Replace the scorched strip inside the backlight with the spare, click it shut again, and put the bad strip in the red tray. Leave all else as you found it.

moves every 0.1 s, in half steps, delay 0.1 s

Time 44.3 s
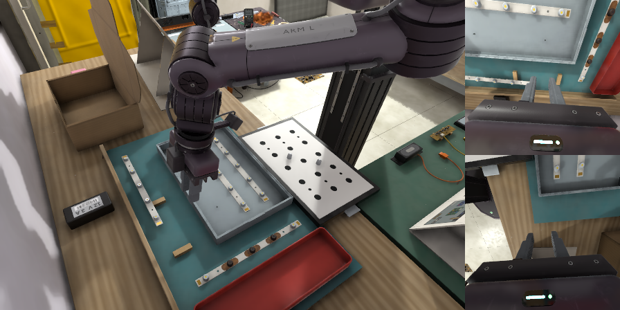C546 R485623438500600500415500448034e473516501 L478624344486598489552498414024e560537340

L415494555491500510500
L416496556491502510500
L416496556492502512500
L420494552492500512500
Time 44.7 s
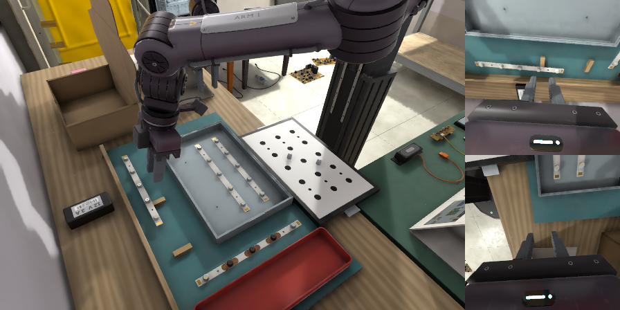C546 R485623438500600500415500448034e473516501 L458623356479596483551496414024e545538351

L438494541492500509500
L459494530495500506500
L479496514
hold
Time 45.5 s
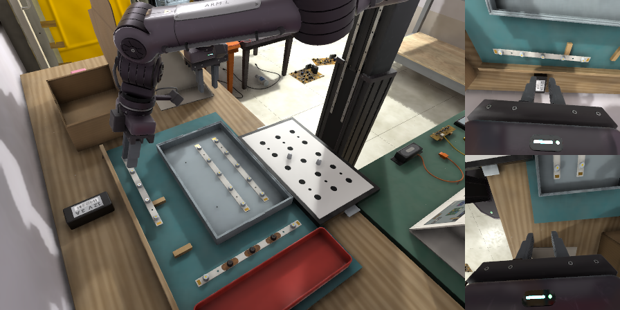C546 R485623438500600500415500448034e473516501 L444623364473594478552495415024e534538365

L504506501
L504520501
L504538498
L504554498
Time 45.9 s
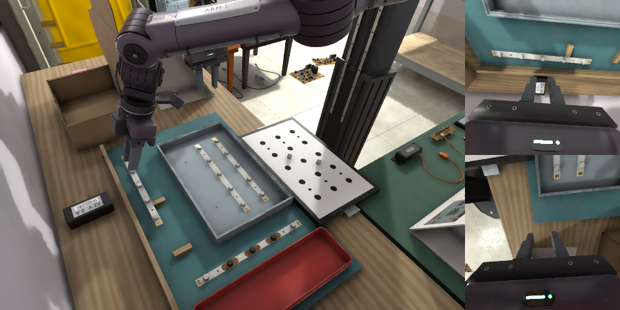C546 R485623438500600500415500448034e473516501 L444626364473594478552495415024e534539365

L504560498e492522536
L503554500e488520540
L503544500e489520542
L504532501e490516537
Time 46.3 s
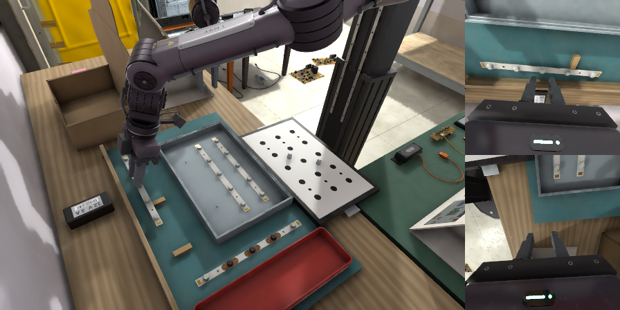C546 R485623438500600500415500448034e473516501 L444639363473594478552495415024e533544371

L504520501e493510531
L504510501e497508524
L507504501e496504516
Le496500513
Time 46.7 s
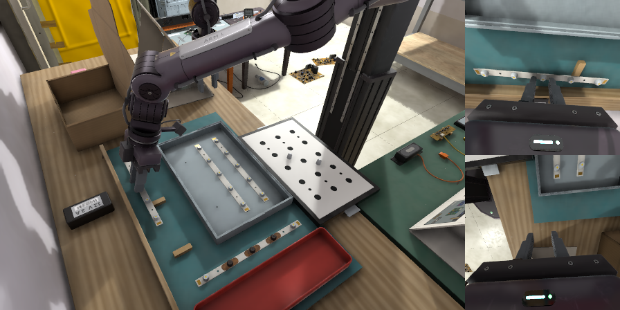C546 R485623438500600500415500448034e473516501 L444644363473594478552495415024e532547376

hold
hold
hold
L506500500500500500476
hold
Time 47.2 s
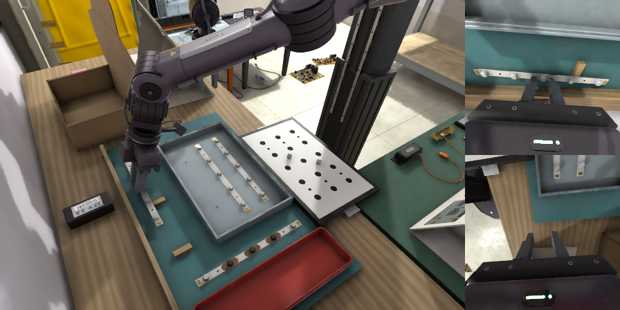C546 R485623438500600500415500448034e473516501 L444644363473594478552495415024e532547376

hold
hold
hold
hold
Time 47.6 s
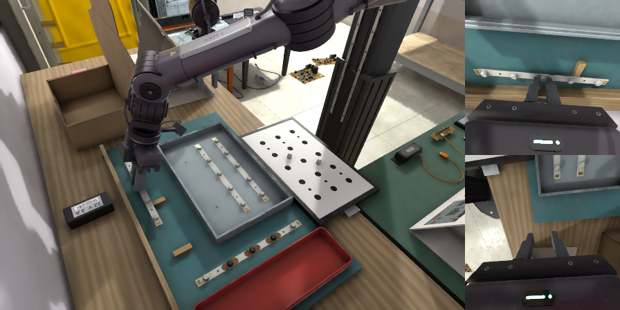C546 R485623438500600500415500448034e473516501 L444644363473594478552495415012e532547377

L507500501
hold
L507494501
L507482501
L510466501
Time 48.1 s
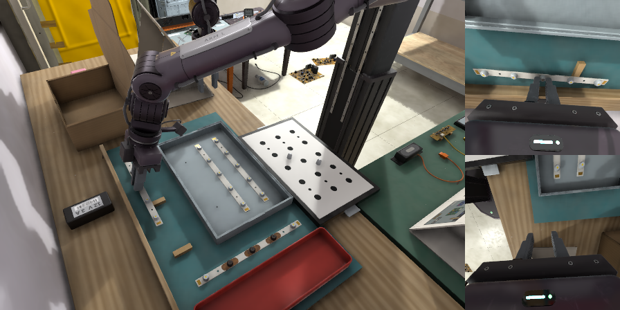C546 R485623438500600500415500448034e473516501 L444643363473594478552495415011e532547376

L520454502
L540456504501500501500
L563468506
L575482507504500501500
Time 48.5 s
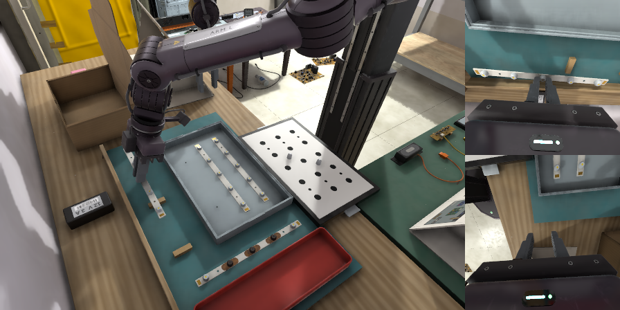C546 R485623438500600500415500448034e473516501 L448635364473594478552495415011e537544364

L580492508e553498440
L582498508503500500500
L581500509503500500500
L577504508
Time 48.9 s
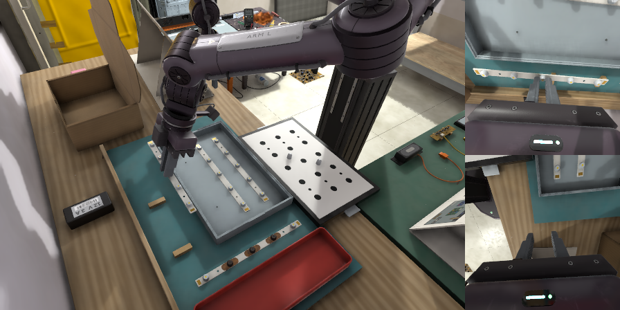C546 R485623438500600500415500448034e473516501 L466633365472594480552498414011e550543349

L570506507501500501500
L553516505501500501500
L529530504
L510534504e499508504
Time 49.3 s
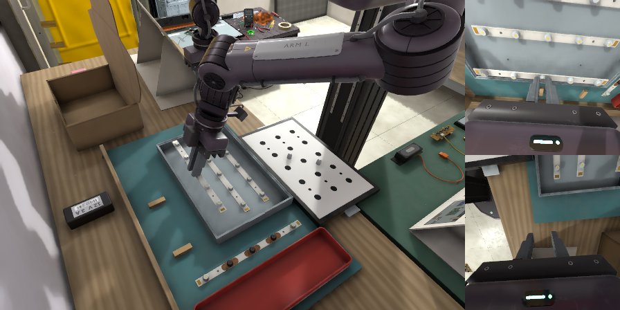C546 R485623438500600500415500448034e473516501 L480635366471594482552499415011e562545342

L504528501
L501516501
hold
hold
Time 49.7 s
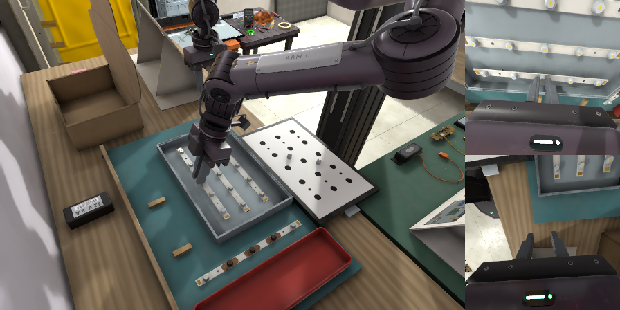C546 R485623438500600500415500448034e473516501 L481641367471594482552499415011e562547342

hold
hold
L500500500501500501500
L499502501
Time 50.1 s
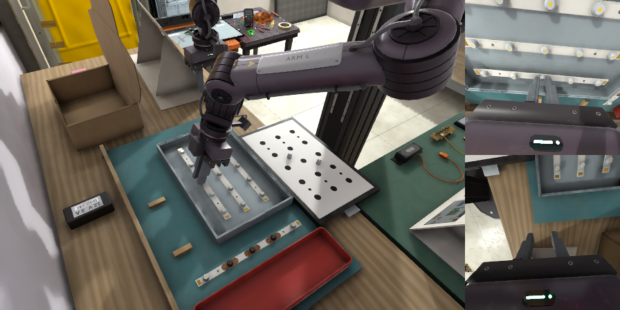C546 R485623438500600500415500448034e473516501 L482641367471594482552500414011e562547342

L500504500501498501500
L500506500
L500508500
L501510501
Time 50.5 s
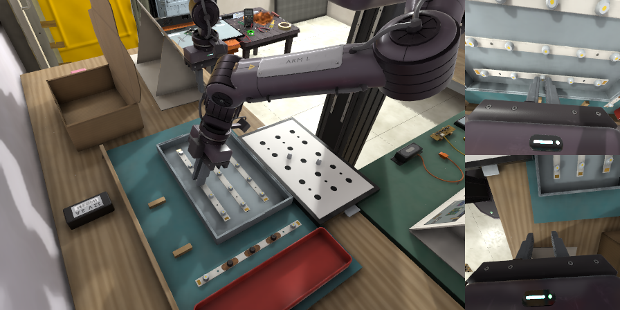C546 R485623438500600500415500448034e473516501 L481643366470594483553501415011e562547342

L501512501
L501510501
L501514501
L501516501
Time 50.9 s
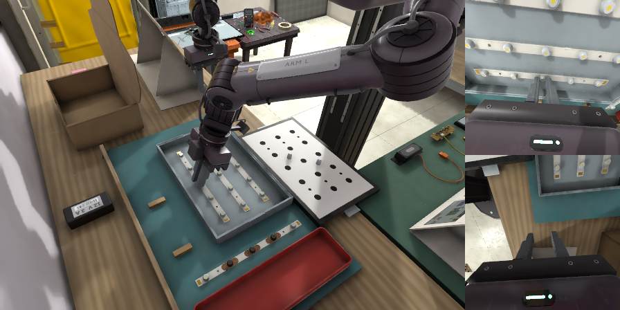C546 R485623438500600500415500448034e473516501 L481644366470594482553501415011e562548343

hold
L503510500
L503504500
L503502500
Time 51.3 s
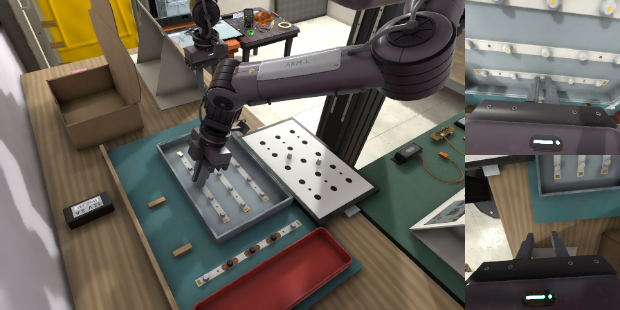C546 R485623438500600500415500448034e473516500 L481644367470594482553501415011e562548343

L503500500
hold
hold
L501500501500500500513
hold
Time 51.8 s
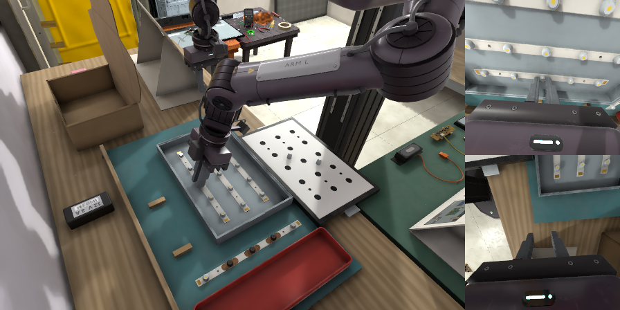C546 R485623438500600500415500448034e473516501 L481644367470594483552501415011e562548343

hold
hold
hold
hold
L503494500
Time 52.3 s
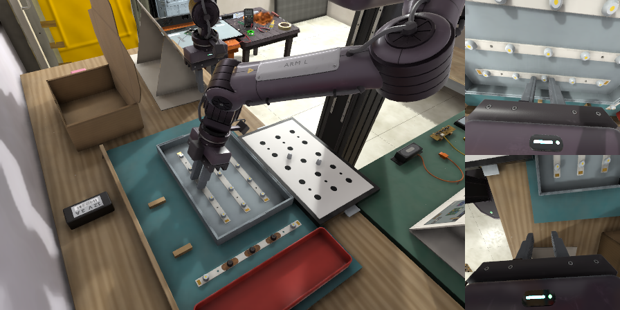C546 R485623438500600500415500448034e473516501 L481644367470594483552501415024e562548343

L503484500
L500462500
L503442503500502500500e499476489
L513436507499512499500e504468484
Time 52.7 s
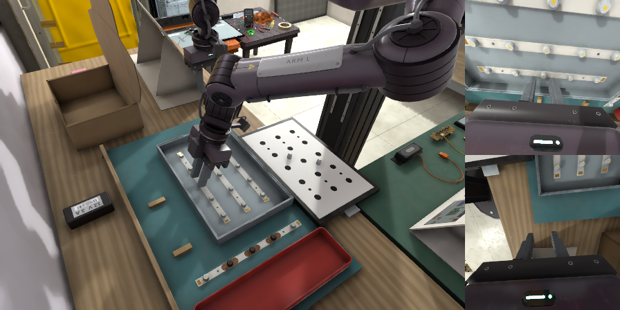C546 R485623438500600500415500448034e473516501 L481641366471594483552501415024e563547342

L532444510496530496500
L547458516493546493500
L560468520490556491500
L566472520490562491500
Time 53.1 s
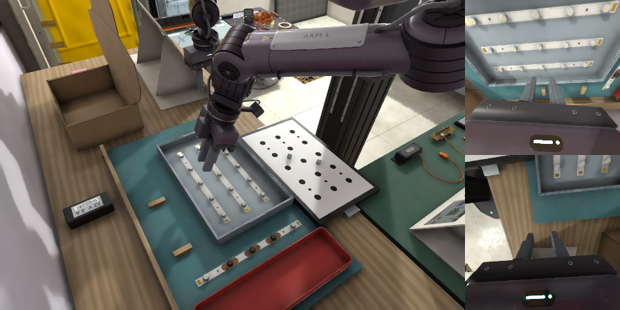C546 R485623438500600500415500448034e473516501 L487628368470594486533497406024e567540337

L567476521491564489500
L569482522491564489500
L567488521491564489500e532478486
L567494521491564489500e526478489
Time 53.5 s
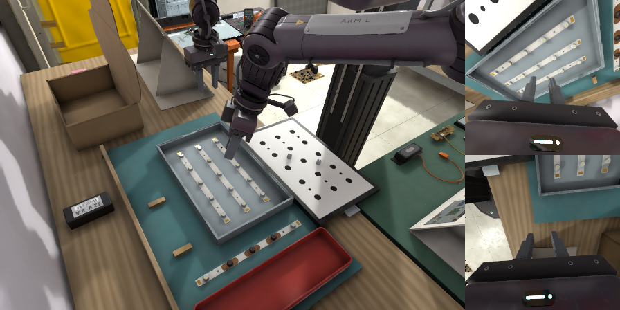C546 R485623438500600500415500448034e473516501 L502623373472596493484488402024e577535332

L567496521488564489500
L567498521488564489500
L567498521491564489500
L570498521491564489500
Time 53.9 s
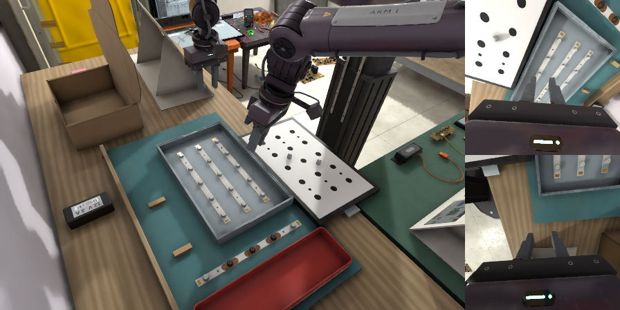C546 R485623438500600500415500448034e473516501 L517622377478597498438484423024e584531330

L572498519490566491500
L569498520490566491500
L569498520491564489500
L567498518490564488500e504492496
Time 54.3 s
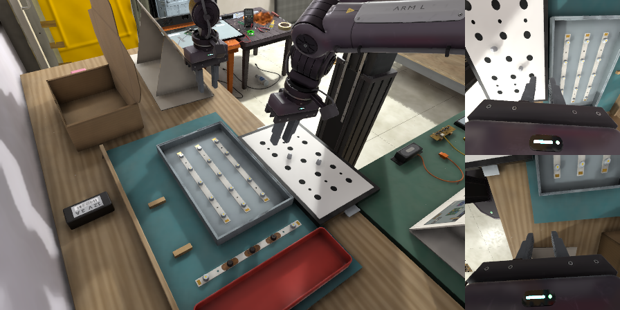C546 R485623438500600500415500448034e473516501 L533622382485599500408486465024e590530329

L569498520488564489500e496492499
L560498517491556492500
L544498511493540493500
L529498507496524496500
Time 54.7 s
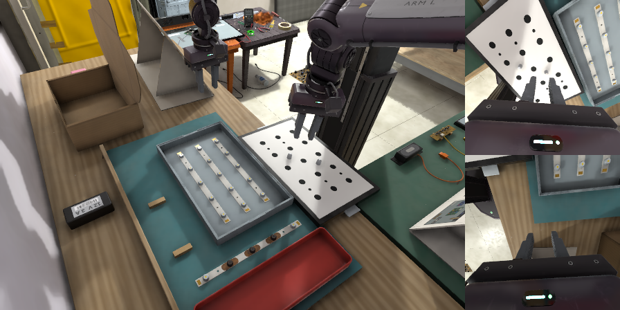C546 R485623438500600500415500448034e473516501 L547622385492600498401492512024e591529328

L512498505500510497500
hold
hold
hold
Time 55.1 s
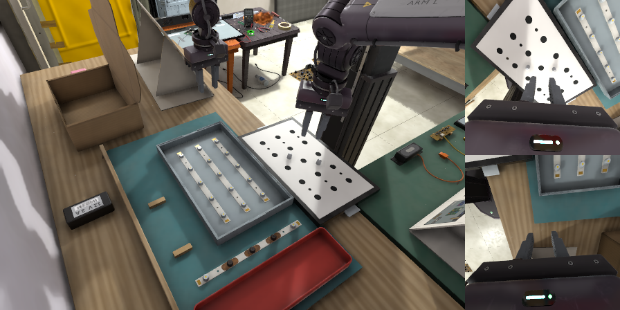C546 R485623438500600500415500448034e473516501 L550622386494600498403495523024e591529328

L501504501499500501540
L501512501499500501540
L503518503500500500540
L500522503500500500540
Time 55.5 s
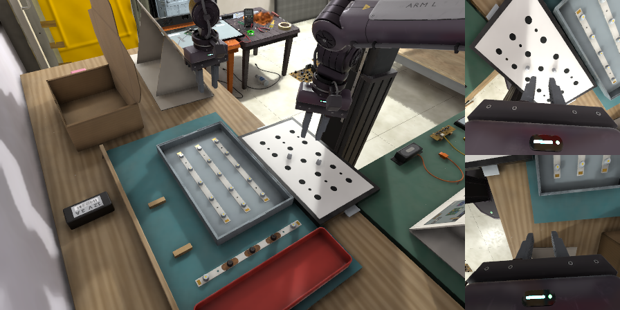C546 R485623438500600500415500448034e473516501 L550623386494600497403495523024e591529329

L501526501499500499540
L501526501500500500540
L500524503500500500540
L501524501499500501539
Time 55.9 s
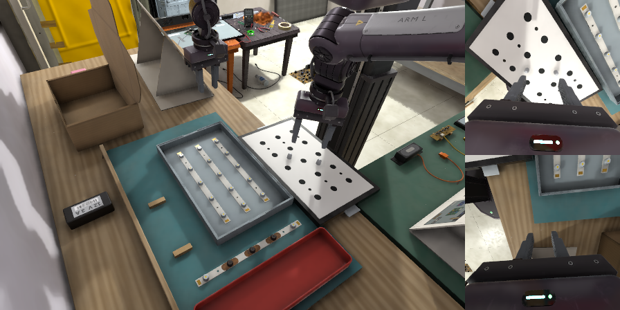C546 R485623438500600500415500448034e473516501 L550629386494600497403495523066e591532329

L501526501
L501526501
L500526503
L500528503
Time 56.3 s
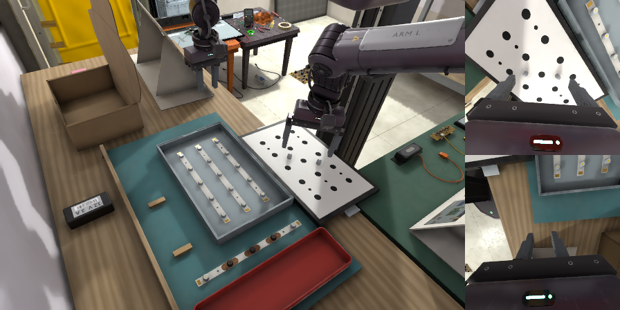C546 R485623438500600500415500448034e473516501 L550635386494600497403495523105e590534330

L503530503
L501528501
L501520501
L500510503500500500500
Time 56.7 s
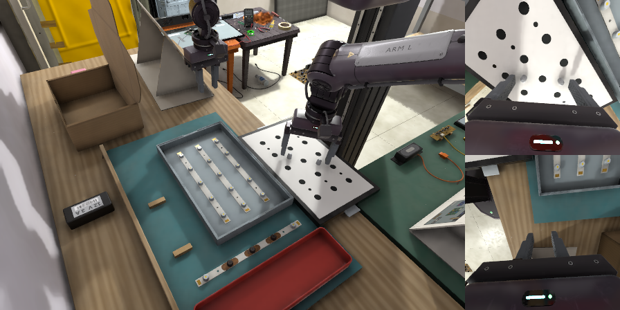C546 R485623438500600500415500448034e473516501 L550642386494600497403495523105e590537330

hold
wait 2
L501500501500500500460
L501500501500500500460
L501498501500500500460
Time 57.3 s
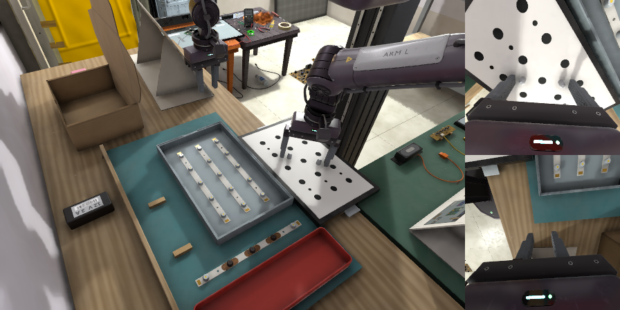C546 R485623438500600500415500448034e473516501 L550643386494600497403495523105e589538331

hold
L500498503500500500460
L500500503500500500490
L501494501500500500490
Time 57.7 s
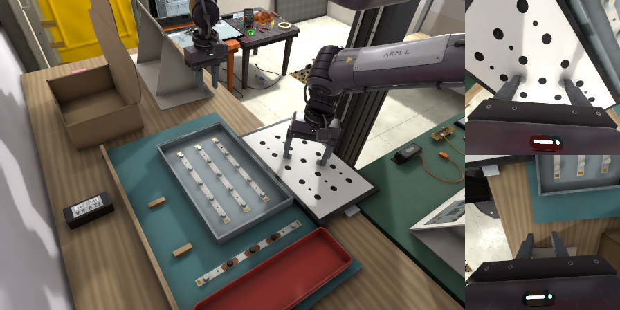C546 R485623438500600500415500448034e473516501 L550643386494600497403495523089e589538331

L503486503500500500490
L499474501e491484498
L493464499e491480495
L476462497
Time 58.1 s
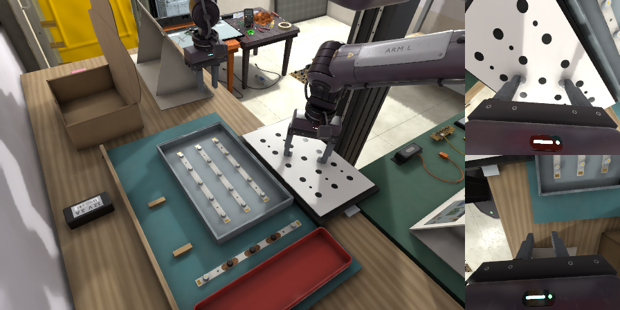C546 R485623438500600500415500448034e473516501 L550640386494600497403495523089e589536330

L454466494500500497500
L434474489
L424484488500500497500
L422492488501500499500
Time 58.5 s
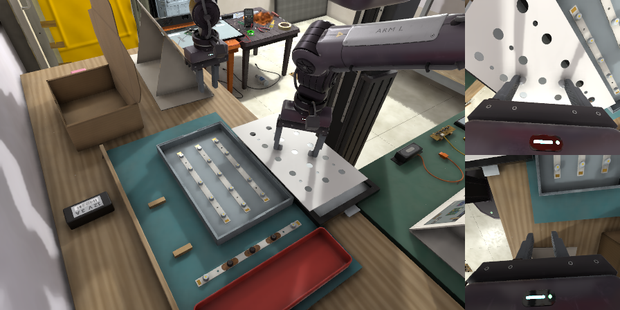C546 R485623438500600500415500448034e473516501 L541633384495600497403496523089e583534330

L423498486501500499500
L423500486
L421498485501500499500
L421500485e444496522
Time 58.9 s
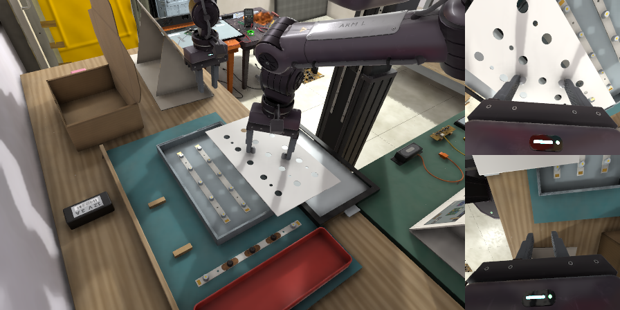C546 R485623438500600500415500448034e473516501 L523633380497600498403498523089e572534333

L420500487501500499500
L423500486
L424500488500500500500
L439506490500500500500
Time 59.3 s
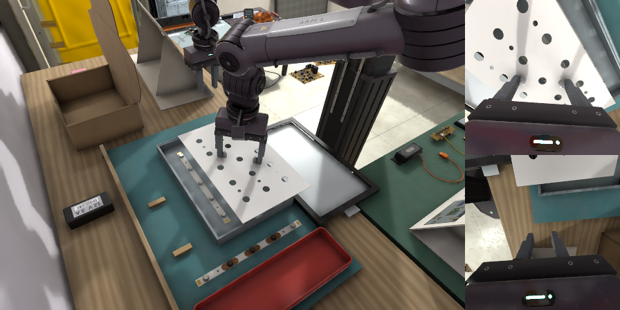C546 R485623438500600500415500448034e473516501 L505633377499600500403499523089e561534338

L459514492500500500500
L480518495500500500500
L494518500
L501512501
